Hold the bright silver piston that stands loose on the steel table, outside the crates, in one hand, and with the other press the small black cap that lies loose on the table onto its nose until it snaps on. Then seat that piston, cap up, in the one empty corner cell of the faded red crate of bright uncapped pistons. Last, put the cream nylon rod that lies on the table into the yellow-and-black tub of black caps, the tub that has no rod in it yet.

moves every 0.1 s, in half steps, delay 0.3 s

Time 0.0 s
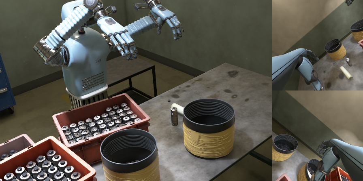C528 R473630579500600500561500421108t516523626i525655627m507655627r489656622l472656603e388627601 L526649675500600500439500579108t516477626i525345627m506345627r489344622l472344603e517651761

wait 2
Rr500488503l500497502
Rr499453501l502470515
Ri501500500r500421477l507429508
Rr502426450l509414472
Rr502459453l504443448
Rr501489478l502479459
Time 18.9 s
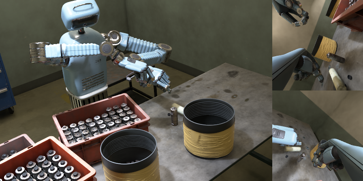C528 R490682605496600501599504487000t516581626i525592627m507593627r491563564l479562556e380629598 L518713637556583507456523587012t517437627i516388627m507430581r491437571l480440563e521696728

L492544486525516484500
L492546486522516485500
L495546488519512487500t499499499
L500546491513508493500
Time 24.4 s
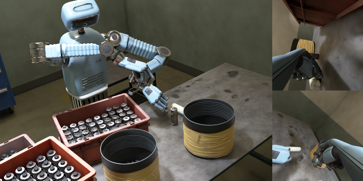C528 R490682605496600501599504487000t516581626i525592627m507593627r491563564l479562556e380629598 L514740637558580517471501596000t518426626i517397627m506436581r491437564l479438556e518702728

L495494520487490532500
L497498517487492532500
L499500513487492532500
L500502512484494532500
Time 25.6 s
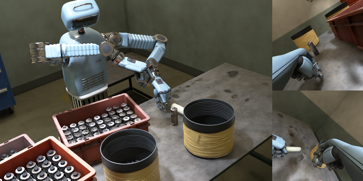C528 R490682605496600501599504487000t516581626i525592627m507593627r491563564l479562556e380629598 L509740646485598490453502588000t518426626i517397627m506436581r491437564l479438556e517692757

L501508510483496530500
L502508508485496526500
L502510505488498521500
L503512504490498517500
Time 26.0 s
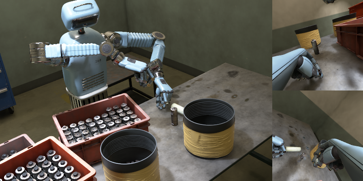C528 R490682605496600501599504487000t516581626i525592627m507593627r491563564l479562556e380629598 L508741648463590477449501586000t518426626i517397627m506436581r491437564l479438556e514690765

L501510503492500514500
L499506502495500509500
L500502500
L500502500499500502500
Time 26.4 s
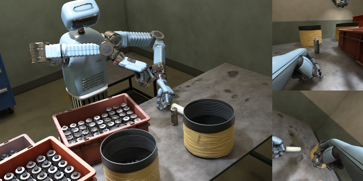C528 R490682605496600501599504487000t516581626i525592627m507593627r491563564l479562556e380629598 L508743649450581469448500585000t518426626i517397627m506436581r491437564l479438556e512689768

hold
hold
Lt498499500i500502500m501499498
Lt499500500i500501500m500500499
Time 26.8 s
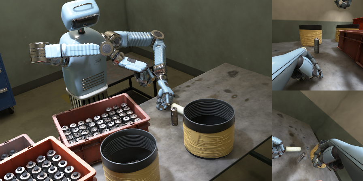C528 R490682605496600501599504487000t516581626i525592627m507593627r491563564l479562556e380629598 L508744649448579468448501585000t518426626i517397627m506436581r491437564l479438556e512689768

Lt500501500i500499500m500500499l500499500
Lt500504500i500497500m500500499l500499500
Lt500505502i500494500l500500501
Lt498507501m501498500r500500503l500500502
Lt498503500r500502505
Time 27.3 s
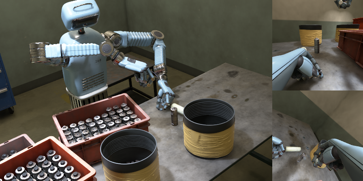C528 R490682605496600501599504487000t516581626i525592627m507593627r491563564l479562556e380629598 L508744649448579468448501585000t519426626i517396628m506436582r491437564l479438556e512689768

Lt498500499m501498500l501500502
Lt499498498m500498500r500500503l501500502
Lt499495496m500498500r500499502
Lt499496497r500499502l501500502
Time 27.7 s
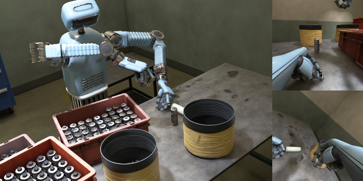C528 R490682605496600501599504487000t516581626i525592627m507593627r491563564l479562556e380629598 L508744649448579468448501585003t518432627i517391628m507435581r491437567l478438557e512689768

Lt499499500r500499502
hold
L497500501501500498500l500501501
L497498501503500495500
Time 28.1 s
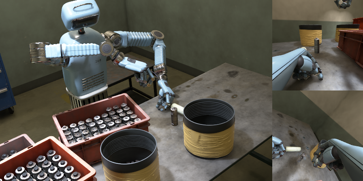C528 R490682605496600501599504487000t516581626i525592627m507593627r491563564l479562556e380629598 L508744649448579468448500585003t518430626i517390628m507431582r491437570l479438560e512689768

L497498498507500488500t499500500
L493498496511500481500l501501501e502510492
L491496495516500475500m499500500e505510487
L490496497518500471500
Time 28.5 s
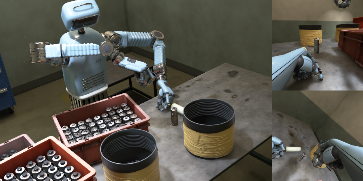C528 R490682605496600501599504487000t516581626i525592627m507593627r491563564l479562556e380629598 L508744649449580468448501585004t517432627i517390628m507431582r491437571l479438561e512689769

L490496497519500470500t500500499l501500501
L490496494519502470500
L490496494519502470500
L490498494518500469500
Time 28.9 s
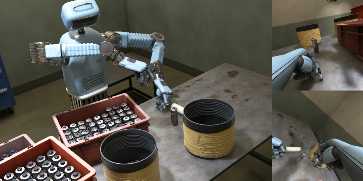C528 R490682605496600501599504487000t516581626i525592627m507593627r491563564l479562556e380629598 L507744648465591478448500585005t517432627i517390628m506431582r491437572l479439562e512692766

L489498496518500469500
L490498497519500470500
L491500495519500470500t499501501m501500500
L491500495519500470500
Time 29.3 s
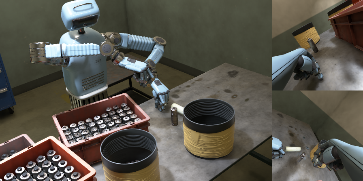C528 R490682605496600501599504487000t516581626i525592627m507593627r491563564l479562556e380629598 L506743648487599492448501585004t518431626i517390628m506431582r491437572l480439563e514697758

L493502496519500470500t499500500
L493502496519500470500
L493502496521500471500
L493504496521500471500e500514436
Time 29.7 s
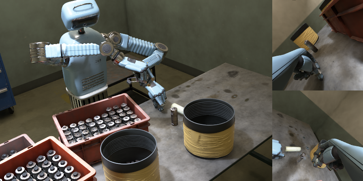C528 R490682605496600501599504487000t516581626i525592627m507593627r491563564l479562556e380629598 L506743648511599506448500585005t517432627i517390628m507431582r491437572l480439563e516703746

L493504496518500471500
L495504497517500473500
L495504497515500477500m499500500
L497504498512500484500
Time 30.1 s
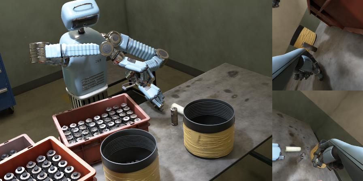C528 R490682605496600501599504487000t516581626i525592627m507593627r491563564l479562556e380629598 L505743647533592520448500585005t517432626i517390628m507431582r491437572l480439563e515708732

Li499500500
L499502502501500498500
hold
hold
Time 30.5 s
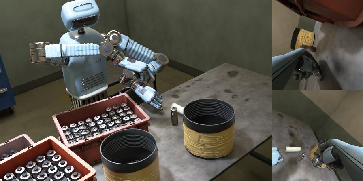C528 R490682605496600501599504487000t516581626i525592627m507593627r491563564l479562556e380629598 L505744647548582530448500585005t517432626i517390627m506431582r491437572l480439563e513710722

L502500501t499498502i500505500
L504498500t500496500m501500500
Lt500495499i501505500
Li501505500
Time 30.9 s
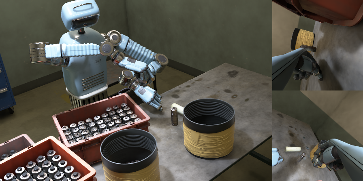C528 R490682605496600501599504487000t516581626i525592627m507593627r491563564l479562556e380629598 L505744647549582530448500585005t517432626i516390627m506431582r491437572l480439563e513710722

Li501505500m500499500
Li500505500
Li500505500m499500500
Lt499502501i500502500
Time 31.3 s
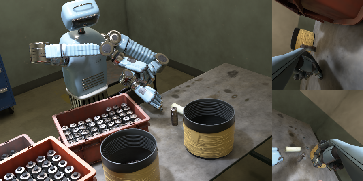C528 R490682605496600501599504487000t516581626i525592627m507593627r491563564l479562556e380629598 L506744647549582530448500585000t518428626i517395628m507431581r491437572l480439563e513710722

Lt498503500i500504499m500500497r500500497l500500498
Lm501501496r500501496l500500497
Lt499498500i500505499m501501496l501500497
Lt499496498m501501496r499500496l501500497
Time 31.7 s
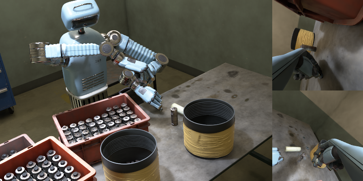C528 R490682605496600501599504487000t516581626i525592627m507593627r491563564l479562556e380629598 L506744647549582530448500585000t517427627i517396628m506431581r491437572l480439563e514710722

Lm500501496l500500497
L502498501498500503500m500501496r499499497
L502494501495500509500t500497499i501504500r500499498
L503492504488500516500m500500498l501500499
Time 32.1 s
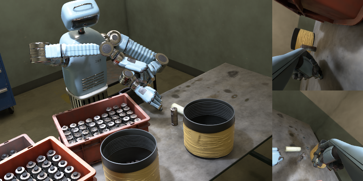C528 R490682605496600501599504487000t516581626i525592627m507593627r491563564l479562556e380629598 L505744647549582531448499585000t517427627i517398627m507431578r491438567l480439558e514710722

L504492505485500522500
L506492506483500527500
L506494506481502530500
L506496506481500530500e510472563
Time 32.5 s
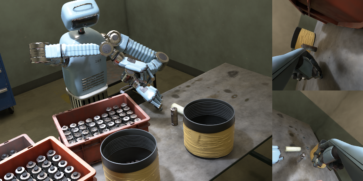C528 R490682605496600501599504487000t516581626i525592627m507593627r491563564l479562556e380629598 L506743647541587526448500585000t517427626i517399628m507432574r491437565l479439557e514709726

L507498508481500530500
L507498508480500532500
L507498508480500532500
L508498507481500530500
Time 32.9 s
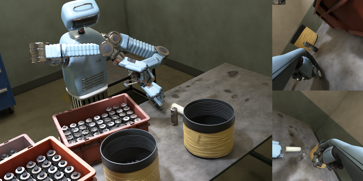C528 R490682605496600501599504487000t516581626i525592627m507593627r491563564l479562556e380629598 L506742648520597513448500585000t517427627i517399628m507432574r491437565l479439556e516705738

L508500507481500530500
L508500507480500532500
L507500508480500532500
L508502507481500530500
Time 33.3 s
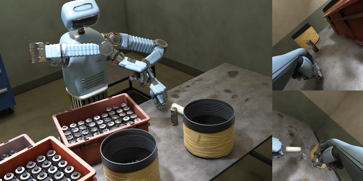C528 R490682605496600501599504487000t516581626i525592627m507593627r491563564l479562556e380629598 L507742649496600498448500586000t517427627i517399628m507432574r491437565l479439556e516698753

L508502507481500530500
L506504506481500530500
L506504506483500527500
L504506505484500525500
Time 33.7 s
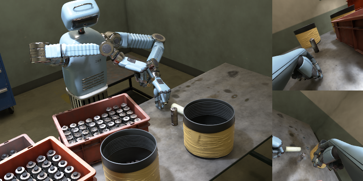C528 R490682605496600501599504487000t516581626i525592627m507593627r491563564l479562556e380629598 L507742649473595484448500586000t517427627i517399628m507432574r491437565l479439556e513692764

L504508505485498522500
L503508502488498516500
L502506501493500512500
hold
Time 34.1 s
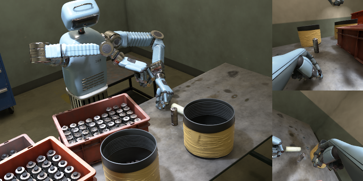C528 R490682605496600501599504487000t516581626i525592627m507593627r491563564l479562556e380629598 L508743650454584472448500586000t517427627i517399628m507432574r491437565l479439556e512689769

L500502500499500502500
hold
hold
Rt500501500 Lt500498499i500503499
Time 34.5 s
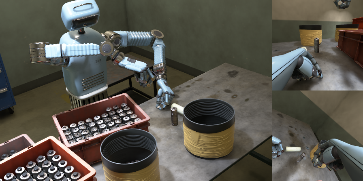C528 R490682605496600501599504487000t516581626i525592627m507593627r491563564l479562556e380629598 L508744650448579468448500585000t517427627i517399628m507432574r491437565l479439556e511688770

Rt500497501i501504500m500504501r500500502l501499501 Lt500499500i500501500
Rt500492501i502513500m500513500r500500503l501499504 Lt500501500i500499500l500499500
Rt501486501i501518500m500518500l501499505 L499502502t500503500i500497500l500499500
Rt501488500i500515500m500515500r500500503l501500505 Lt500505502i500495500l500501500
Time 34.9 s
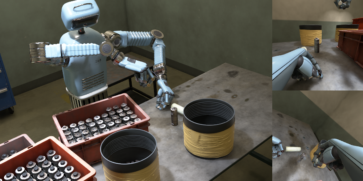C528 R490682605496600501599504487000t516581626i525592627m507593627r491563564l479562556e380629598 L508744650448579468448501585000t517427626i517398628m507432574r491437565l479439556e511688770

Ri499508500r500500503l501500502 Lt500508500i500489499m500500504r500500503l500500502
Rl501500502 Lt499504498i499491499m500499506
Rr499500503 Lt499504497i499495499m500499506l501500502
Rt500502498 L498502499i499500500r500500503l501500502
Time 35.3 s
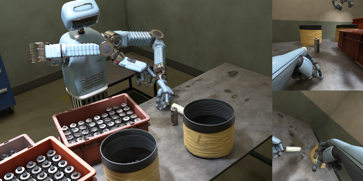C528 R490682605496600501599504487028t516567627i526611628m507611627r491563569l479560562e380629598 L508744650448579468448501585000t518430627i517394628m507432574r491437565l478439556e511688770

Rt500501499 Lt500499501m500500502l501500502
Rt500500499 Lt499499502r500500503l501500502
Lt499500499
Lt499498497l501500501
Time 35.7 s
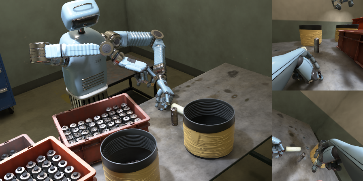C528 R490682605496600501599504487029t516567627i526612628m507612627r490563572l479560563e380629598 L508744650448579467448501585009t517435625i516388627m507431580r491437569l479438559e511688770

Lt499498499l501501501
Lt499499500
Ll501501501
hold
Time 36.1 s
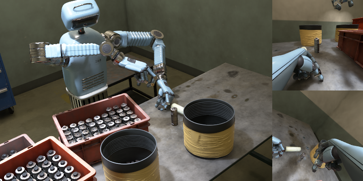C528 R490682605496600501599504487029t516566626i526612628m507612627r490563572l479560563e380629598 L508744650448579467448501585008t517434626i516388627m507430581r491437571l479439561e511688770

Li500500501l500500501
L499502502
L499494502
L501486503
L506468506500498500500
L512454511499494502500i500500499
L529444518496486503500t500500499m499500500
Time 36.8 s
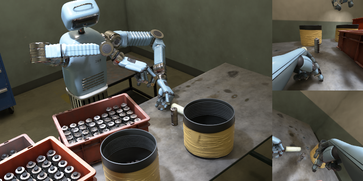C528 R490682605496600501599504487029t516567626i526612628m507612627r490563572l479560563e380629598 L508743650448579468448501585009t517435627i516388628m507431581r491437571l479439563e511688770

R499500502500502500500 L546438524494480503500t500500499
R501502510500504500500 L559436526493474505500t500500499
R506506522498508499500 L565436527492468507500t500501500
R511516541498516499500e524476514 L562446521491466508500e478512527
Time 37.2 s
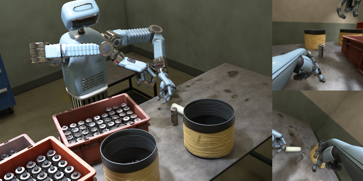C528 R490682605496600501599504487029t516567626i526612628m507612627r490563572l479560563e380629598 L513733653450578462441502581009t517434627i516388627m506430581r491437571l479439563e511681773

R514524561500524500500 L558458512491466508500t499502500
R518526574498528499500 L554470503490464506500m501501500
R519528580499530497500 L546480496490464506500
R519530580499530497500 L542482491492464507500
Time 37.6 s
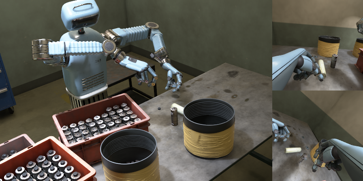C528 R492685612496600501597504478029t516567626i526612628m507612627r490563572l479560563e383627600 L526720657456572447424502565008t518434626i516387627m506430581r491437571l479439563e506677780

R520532578501528498500 L543482490492464507500
R523540573501522498500 L543484490490464506500
R525548565500516500500 L540484490490466506500e503554454
R528556557500508500500 L538484489491466508500e509544452
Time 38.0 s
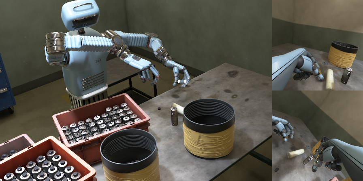C528 R496691629498600500590502457029t516567626i526612628m507612627r490563572l479560563e398623606 L538715656469566432409501542008t517434626i516387627m507431581r491437571l479439563e503693778

R529562551 L540484490491464508500e511540444
R527566543 L541484489492464507500e511536440
R522566535 L539484488493466505500e513530436
R512568523 L534486489493470505500e513524441
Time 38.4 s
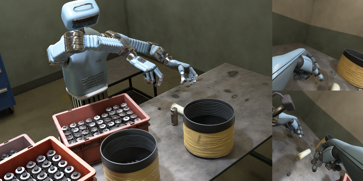C528 R502703643498600501585502448029t516567626i526612628m507612627r490563572l479560563e416626614 L548711654485560421401498517008t517434626i516387627m507431581r491437571l479439563e504705769

R506570510 L528488491493474505500e510516450
R503568504 L517492494496484503500e507508467
R499562502 L508494498499492502500t500501500
R498550499 Lm499500500
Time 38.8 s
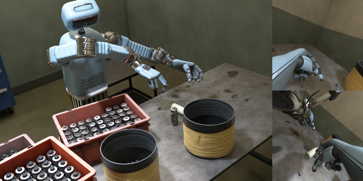C528 R506718650498600501585502448029t516567626i526612628m507612627r490563572l479560563e428636618 L557707651503554416400493493008t517434626i516387627m507431581r491437571l479439563e507712756

R498532499
R497516501
hold
R500500500
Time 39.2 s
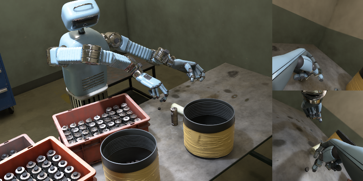C528 R506730650498600501585502448029t516567626i526612628m507612627r490563572l479560563e432645618 L559706650507553416401492487009t518434627i516387627m506431581r491437571l479439563e508713751

Lt499500500m501500500
hold
Lt499505501i501494502m500499505
Lt499517503i503480503m499490522
Lt499529502i503467501m499455543
Lt499533499i506467498m500430540
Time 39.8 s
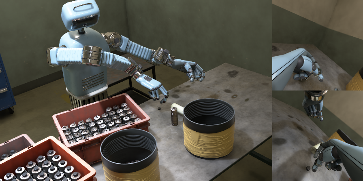C528 R506731650498600501586502448029t516567626i526612628m507612627r490563572l479560563e432647618 L559706650507553416401492487009t517434627i516387627m506431582r491437571l479439563e508713751

Lt500526498i505479497m501429520
Lt500517497i506490498
Lt500509498m501481497
hold
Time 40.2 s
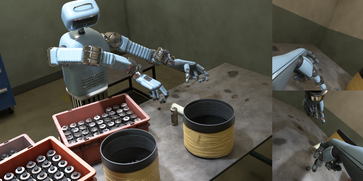C528 R506731650498600501586502448029t516567626i526612628m507612627r490563572l479560563e432647618 L559706650507553416401492487087t516466628i521351629m505375629r491437571l479439563e508713751

hold
hold
Lt500499500
Lt500499500
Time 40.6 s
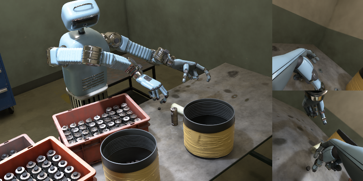C528 R506731650498600501586502448029t516567626i526612628m507612627r490563572l479560563e432647618 L559706650507553416401492487108t516478627i526345627m507345627r491437571l479439563e508713751

Lt500494500i500506500m500506500
R500504500500494500500 Lt500491502i500512500m500512500
R500510500500486500500 Lt500490501i500512500m500512500
R500516500500476500500 Lt500490500i500512500m500512500
R500520500500470500500 Lt500488500i500512500m500512500
R499522502500468500500 Li500512500m500512500
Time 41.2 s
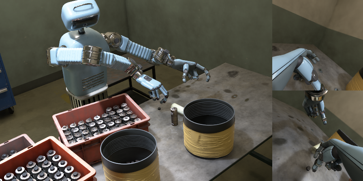C528 R507732650498600501586502450029t516567626i526612628m507612627r490563572l479560563e432647618 L559706651507553416401492487105t516472627i526352628m507352627r491437571l479439563e508713751

R500524500501468498500e481508480 Li500505500m500505500
R500524500501470498500e486508485 Lt500495499i500505500m500505500
R500522500500476500500e487510486 Lt500493500
R500520500500486500500e492520489 Lt500500499i500501500m500501500l501500500
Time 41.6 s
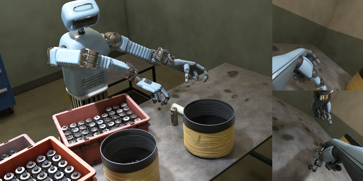C528 R507736650498600500595502469029t516567626i526612628m507612627r490563572l479560563e428649614 L559706650507553416401492487077t516461629i526368627m507368627r491437571l479439563e508713751

R500518500e498520495 Lt500499500i500502500m500502500r499500497l501500497
R500516500 Lt500495500i500501500m500501500r499500500l501500500
R500512500500500500500 Lt500495500
Lt500495500
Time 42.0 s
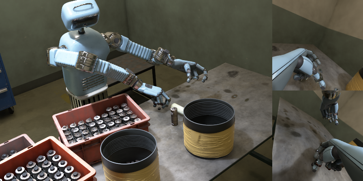C528 R507741650498600500599502486029t516567626i526612628m507612627r490563572l479560563e426652611 L559706650507553416401492487066t516454628i526372627m506372627r491437571l479439563e508713751

Lt500499500i500501500m500501500r500500499l501500500
Lt500499500i500499500m501500500r500499500l501500500
Li500499500
Rt500503502i500495500m500495500 Li500499500
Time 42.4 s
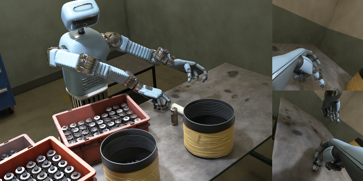C528 R507744650499600500599501487029t516567626i526612627m507612627r490563572l479560563e426654611 L559706650507553416401492487060t516450628i526373627m507373627r490437571l479439562e508713751

Rt500505500
Rt500506499i500495500m500495500 Lm499500500
Rt500505499i500495500m500495500
Ri500495501m500495500
Rt500501500i500495500m500495500
Ri500495500m500495500
